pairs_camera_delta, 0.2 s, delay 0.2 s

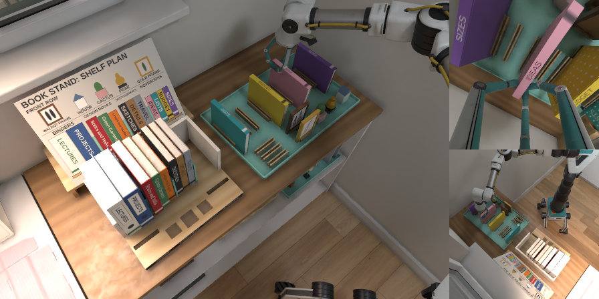R 192 -307 1224, -10 41 91, -76 56 -33, 9, tips 0 -19 198, 4 6 196, -5 6 196. Base. Camera 1007, 0 -52 -85

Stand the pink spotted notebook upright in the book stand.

position x=+1 y=-29 z=-49 rotation rx=+1.1 ry=-0.9 rz=+0.8 grip=+25 thumb thumb_x=+0 thumb_y=+37 thumb_z=-16 index index_x=-13 index_y=-30 index_z=-13 middle middle_x=+13 middle_y=-29 middle_z=-12 | base forward=+0 left=+0 turn_left=+0.0
